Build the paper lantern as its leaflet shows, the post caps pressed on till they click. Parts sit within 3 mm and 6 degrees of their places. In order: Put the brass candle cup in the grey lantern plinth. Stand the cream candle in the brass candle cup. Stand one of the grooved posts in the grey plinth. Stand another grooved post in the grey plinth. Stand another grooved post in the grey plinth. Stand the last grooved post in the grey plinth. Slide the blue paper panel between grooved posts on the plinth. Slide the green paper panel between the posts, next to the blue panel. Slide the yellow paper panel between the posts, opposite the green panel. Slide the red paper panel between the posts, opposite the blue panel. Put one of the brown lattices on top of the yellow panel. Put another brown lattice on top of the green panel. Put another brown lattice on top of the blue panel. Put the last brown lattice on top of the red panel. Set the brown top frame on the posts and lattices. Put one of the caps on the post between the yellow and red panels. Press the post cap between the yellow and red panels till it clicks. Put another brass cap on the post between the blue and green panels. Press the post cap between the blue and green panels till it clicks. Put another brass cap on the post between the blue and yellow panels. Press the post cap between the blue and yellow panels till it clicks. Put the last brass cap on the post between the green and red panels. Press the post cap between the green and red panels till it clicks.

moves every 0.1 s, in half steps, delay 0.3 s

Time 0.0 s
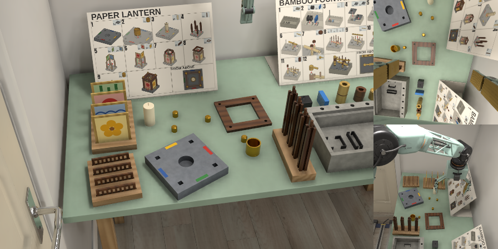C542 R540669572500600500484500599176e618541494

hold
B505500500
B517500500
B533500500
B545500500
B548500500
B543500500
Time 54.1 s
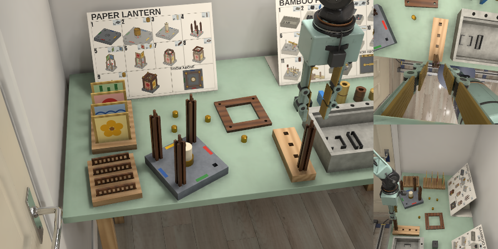C542 R584696485500600500599500514043e633511446

R500524500
R500542500
R500552500
R500550500
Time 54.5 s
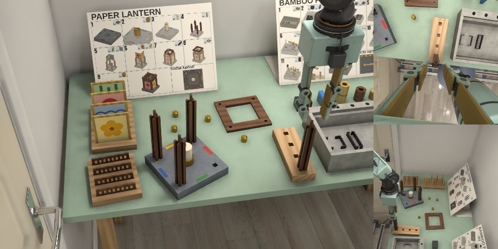C542 R584697485500600500599500514043e632511446

R500542500
R500528500
R500518500
R500508500
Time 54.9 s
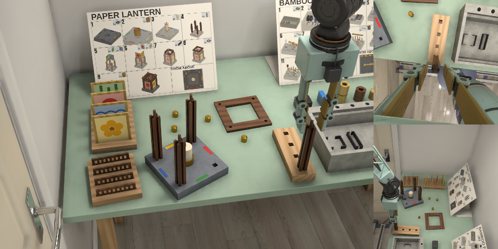C542 R584707485500600499599500514043e623515453

hold
hold
R500500500500500500460
R500500500500500500460
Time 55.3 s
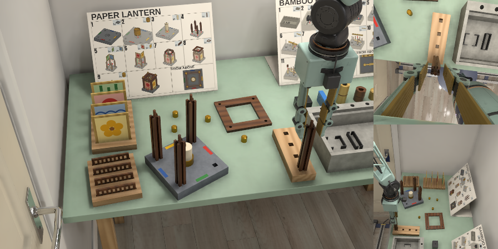C542 R584711485500600500599500514043e619517457

R500500500500500500460
R500500500500500500470
hold
hold
hold
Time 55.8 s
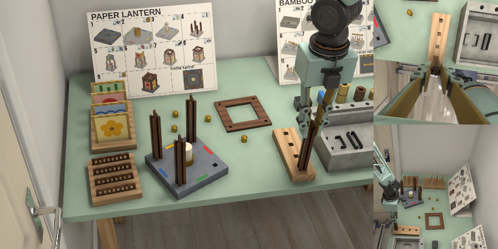C542 R584711485500600500599500514023e619517457

hold
R500488500
R500476500
R500462500500498500500
R494456501
R475454501500496500500
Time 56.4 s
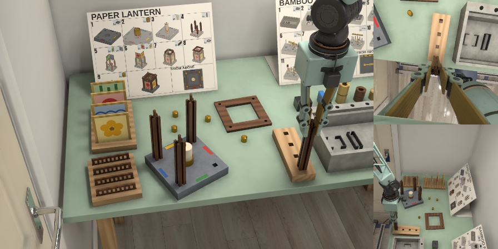C542 R584710485500600500599500514021e620517456

R452460502500490500500
R425468506498484498500
R405474505498480500500
R394482505498476502500
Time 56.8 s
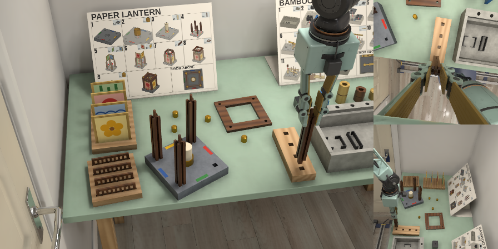C542 R580700485499600501599501517021e627513449

R392488504499474504500
R392494506499474504500
R392498506499474504500
R392504506499474504500
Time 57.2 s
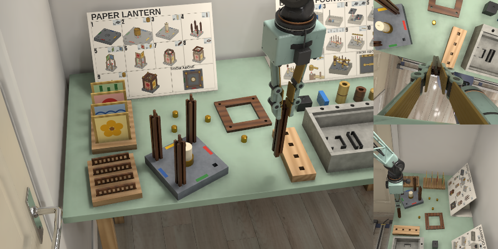C542 R561695486502600500595498532021e620515448

R394510507499476506500
R403516505499480506500
R417522504499486506500
R440530503501492504500
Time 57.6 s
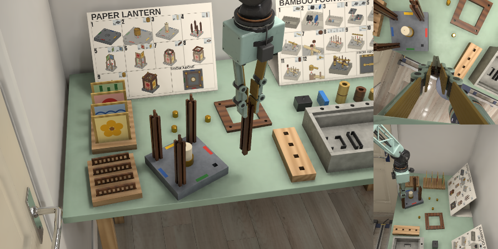C542 R538694488502600500587498549021e607520451

R463534502
R484530500
R496520499
R500512500499500504500
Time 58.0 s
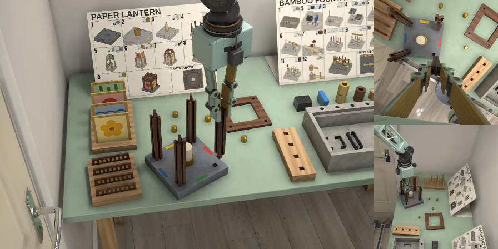C542 R523699489502600500582498557021e594527454

hold
hold
hold
R500506500
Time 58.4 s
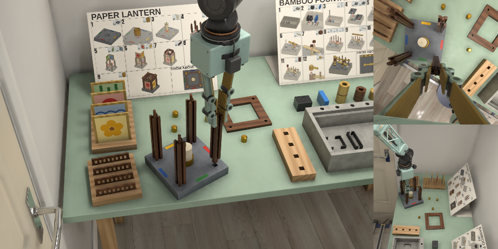C542 R522703489500600500582500557021e591529455

R500514500
R500518500
R500518500
R502520498
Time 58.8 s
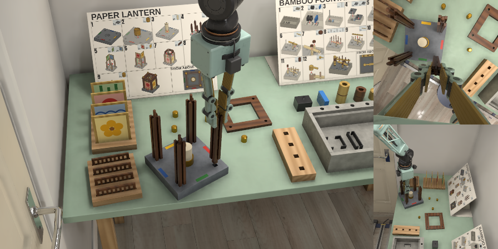C542 R522704489500600500582500557021e591529456

R500524498
R500520500
R500514500
hold
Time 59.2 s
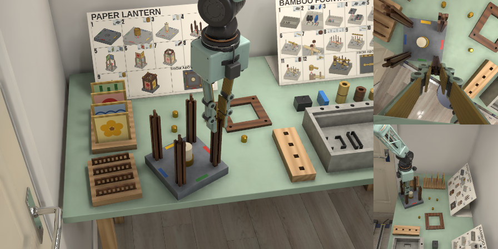C542 R522708489500600500582500557021e588530457

hold
hold
hold
R500502500500500500515
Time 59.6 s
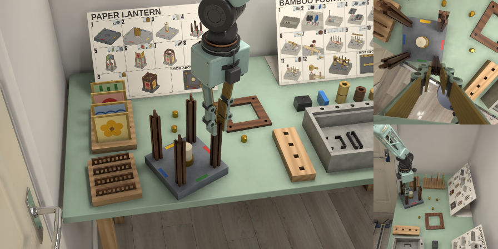C542 R522710488500600500582500557021e586532458

R500502500
hold
hold
hold
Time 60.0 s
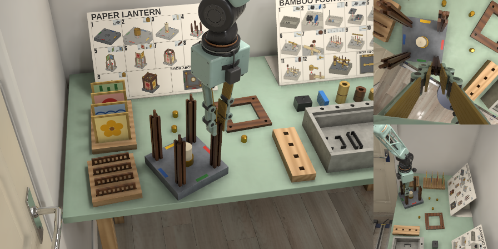C542 R522710488500600500582500557023e586532458

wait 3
R500488500
R500474500
R500452500
R500442500
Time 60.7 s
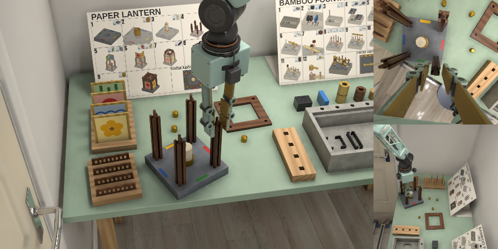C542 R522710488500600500582500557036e586532458

R495442503500498498500
R486452507498494498500
R461466520498488498500
R437476533500480500497
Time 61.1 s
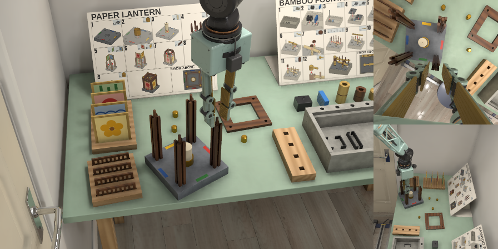C542 R522700489499600500582501557036e592528455

R416486545500472500500
R407492551500466500496
R402498554500460500500
R402502552500458502497
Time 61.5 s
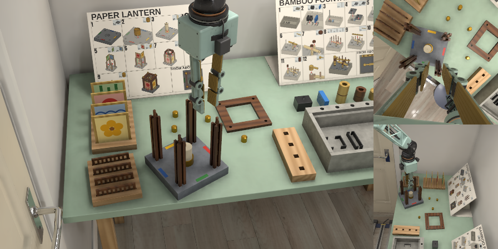C542 R514693492500600500577500564036e592528455

R400506553502454502500
R400510553503452505500
R400514551503452505500
R402518554501454504497
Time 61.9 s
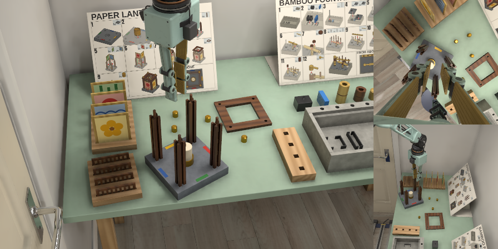C542 R492692504501600499553500584029e579537462

R402522554501454504500
R404528552503456505500
R405532550503460505500
R407540549503464505500
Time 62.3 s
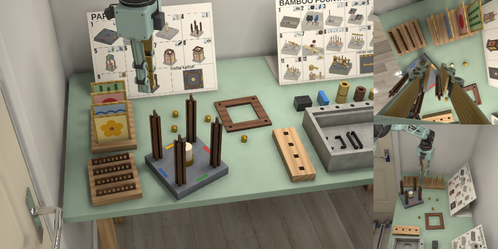C542 R471694515502600499521501598026e565551469

R416550547501468504500
R430556537503476507500
R451560526503486507500
R472556514
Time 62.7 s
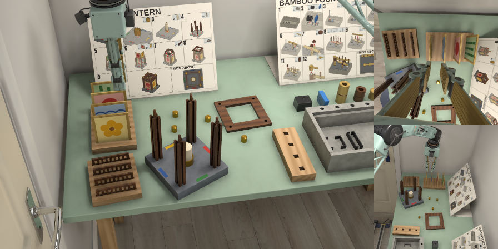C542 R454699524502600499496501600026e550569477

R488542508
R497528503
hold
R500506500
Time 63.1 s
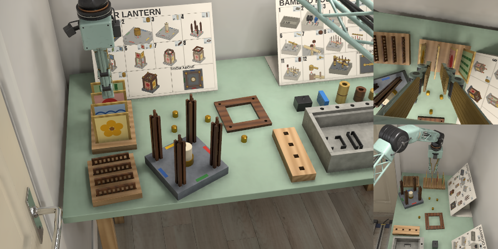C542 R443710530502600499484501599026e541584481

hold
hold
hold
hold
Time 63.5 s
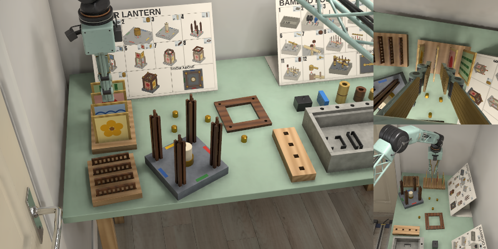C542 R443714530500600500484500599026e541584482

R500508500
R498518502
R498532502
R500540500
R500538500
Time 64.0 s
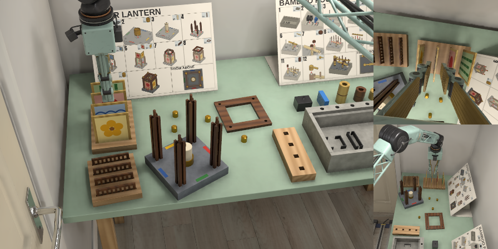C542 R443714530500600500484500599026e541584482

R500530500
R500520500
R500512500
R500506500
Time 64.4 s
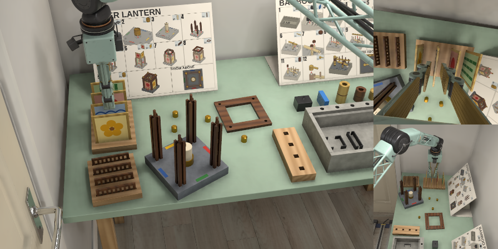C542 R443722530500600500484500599026e539588483

R500502500
R500500500500500500474
hold
hold
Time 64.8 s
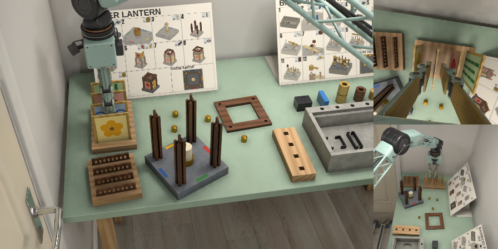C542 R443725530500600500484500599026e538589483

hold
hold
hold
hold
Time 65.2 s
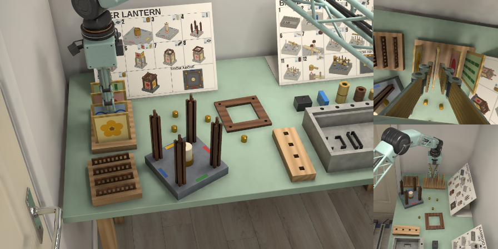C542 R443725530500600500484500599018e538589483

hold
R500488500
R500474500
R500454498500502500500
R502440498500506500500
R505418495500516498500
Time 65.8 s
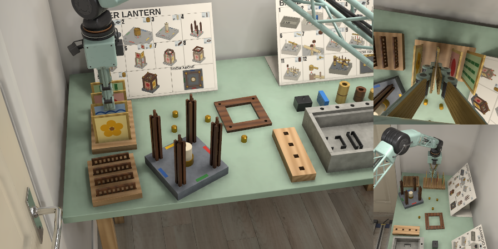C542 R443724530500600500484500599003e538589483

R510404490500524498500
R519398480498532498500
R527398471498536498500
R535402465498540498500
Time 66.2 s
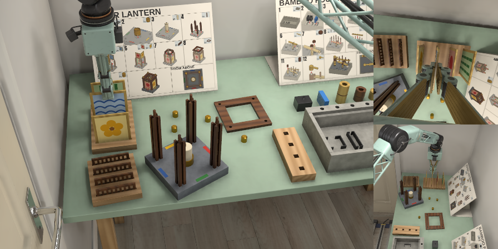C542 R443712530499600500489500599003e542582481

R542408458498542498500
R548416451498544498500
R554422444497546497500
R559430438497546497500
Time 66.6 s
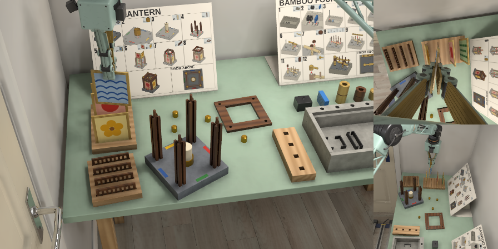C542 R448693526499600501511499599003e550568475

R564438433497546495500
R567448429497544495500
R570458428497542495500
R574468425497538495500
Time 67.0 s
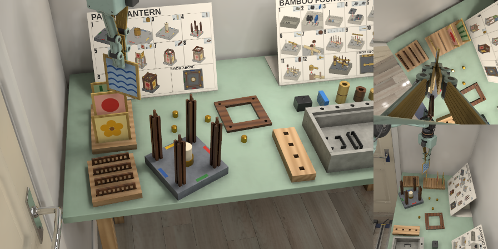C542 R460674513498600501547500588003e563551466

R575480423497534495500
R570498428497528495500
R562516436497522497500
R543534456497512497500
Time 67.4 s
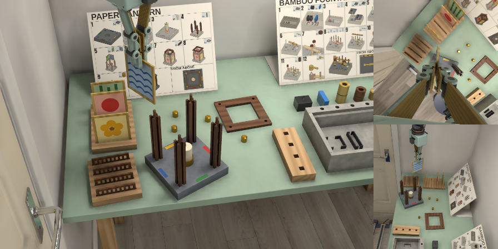C542 R474665498498600502572500570003e578536455

R524544475
R508538490
R503524497
R500510500
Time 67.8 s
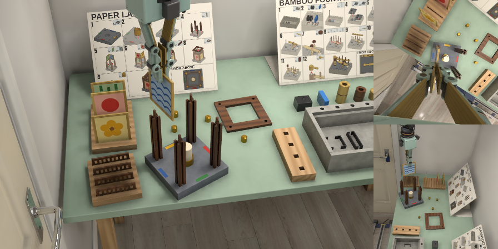C542 R487667485498600502582501557003e587529448

R500506500
hold
hold
R502510500
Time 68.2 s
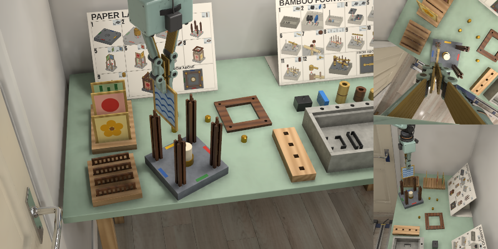C542 R488673484500600500582500557003e585530449

R502522498
R502528500
R502526500
R500524500
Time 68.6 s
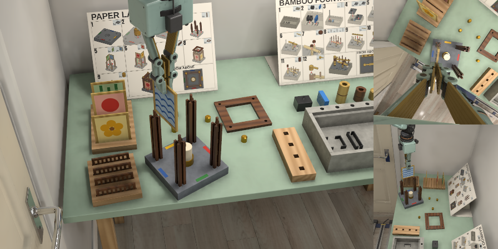C542 R488674484500600500582500557003e585530449

R500524500
R500530500
R500538500
R500550500500502500500
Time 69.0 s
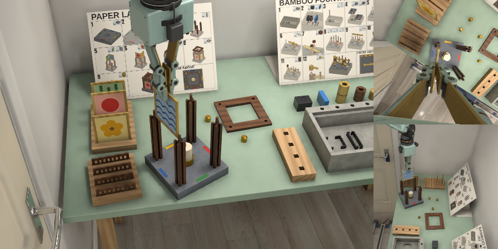C542 R489679484500600500582500557003e583532450

R500560500
R500564500
R500564500
R500564500
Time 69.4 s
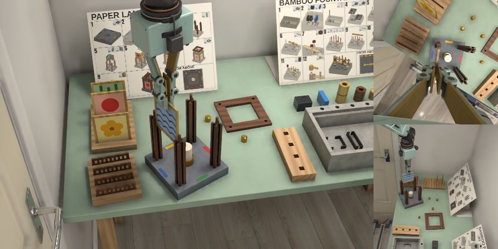C542 R489686484500600500582500557003e579534451

R500564500
R502564498
R502562500
R500556500
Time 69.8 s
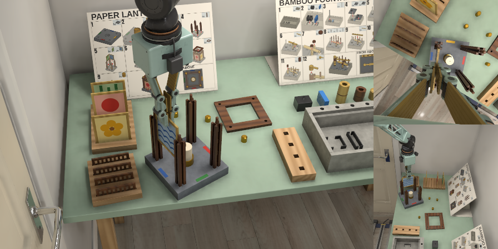C542 R489700484500600500583500556003e572540453

R500548500
R500534498
R500522500
R500508500
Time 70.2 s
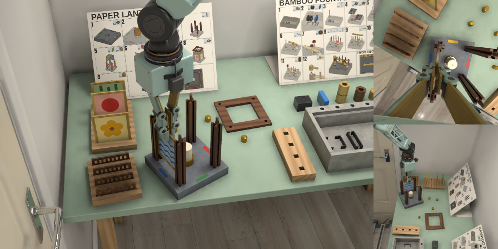C542 R489715484500600500583500556003e566545456

hold
hold
R500502500500500500511
hold
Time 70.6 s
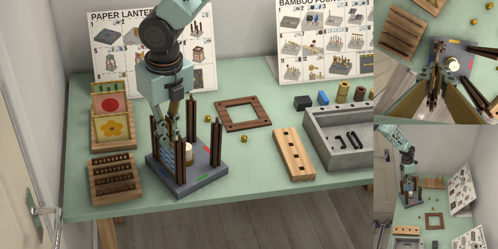C542 R489720484500600500583500557003e563547457

hold
hold
hold
hold
hold
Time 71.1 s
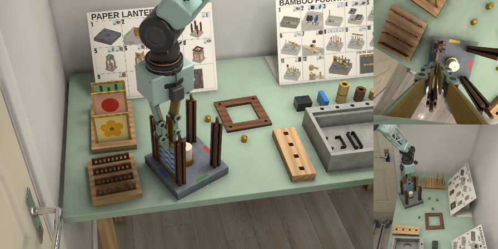C542 R489720484500600500583500557016e563548457

hold
R500488500
R500474500
R500450502500496500500
R497430503500492500500
R491414512500484500500
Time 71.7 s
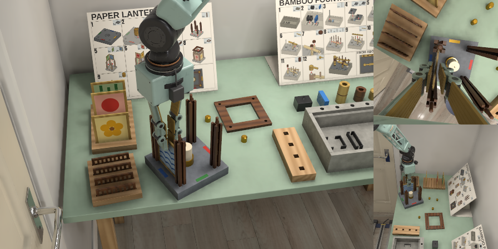C542 R489719484500600500583500556017e564547457

R482408525500478498503
R469416546498472498500
R459430563498468498500
R450452577500466498500
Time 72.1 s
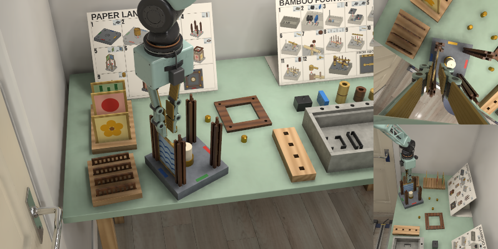C542 R488705485499600500579501562017e571541454

R442472583500464500500
R439488589500462500500
R438502593500460500504
R439512591502458500500
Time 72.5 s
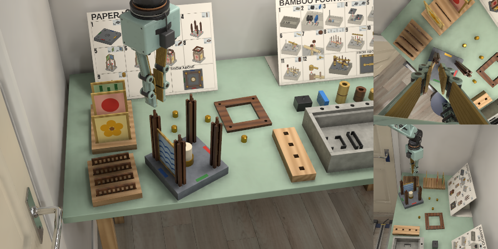C542 R480690497500600500563500578020e572541459

R439520591503458503500
R439528589503460503500
R441532589503460503500
R441538587503462505500
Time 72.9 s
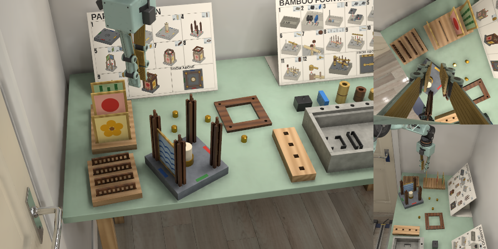C542 R467688515501600499538501592024e562553470

R444542586503464505500
R444548586503468505500
R443552581503472503500
R448554574503476503500
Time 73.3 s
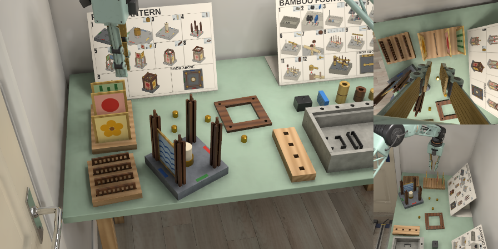C542 R455694533501600499510501600024e552570481

R454556566503482505500
R468554550503490505500
R478550532
R488538516
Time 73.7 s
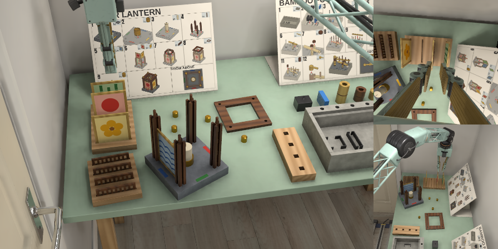C542 R444703550502600499488501599024e541592492

R496528507
hold
R500504500
hold
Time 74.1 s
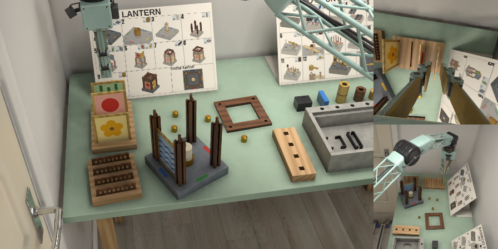C542 R439712557501600499484501599024e537606498

hold
R500508500
R500516500
R500530500
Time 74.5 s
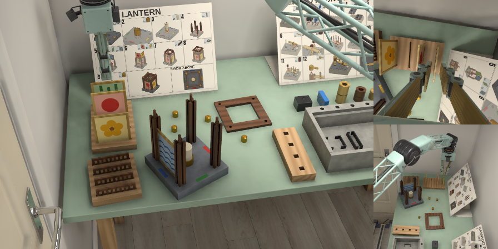C542 R439714557500600500484500599024e537605497

R500538500
R500540500
R500534500
R500522500
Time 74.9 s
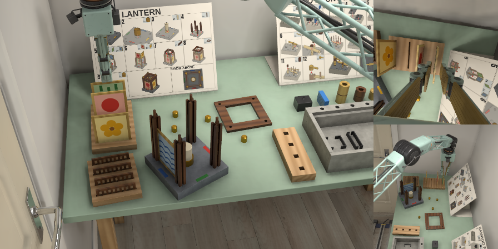C542 R439717557500600500484500599024e537606498

R500512500
R500504500
hold
hold
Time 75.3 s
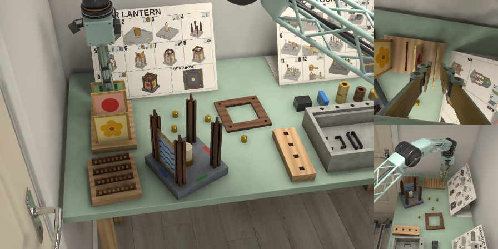C542 R439724557500600500484500599024e536609498

R500500500500500500476
hold
hold
hold
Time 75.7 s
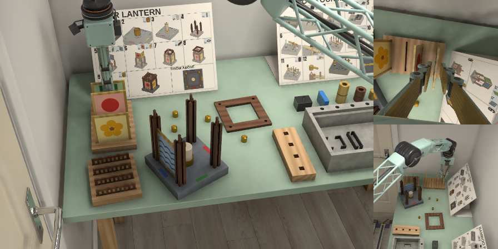C542 R439725557500600500484500599024e536609498

hold
hold
hold
hold
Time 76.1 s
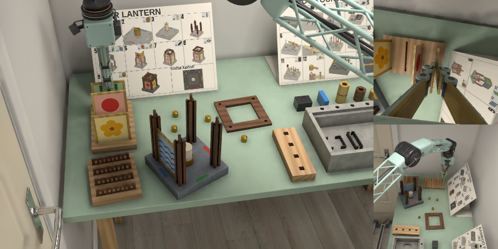C542 R439725557500600500484500599004e536609498

R500488500
R500474500
R500454498500498500500
R500440498
R506418493498496498500
R513402487498494498500
R522396476498492498500
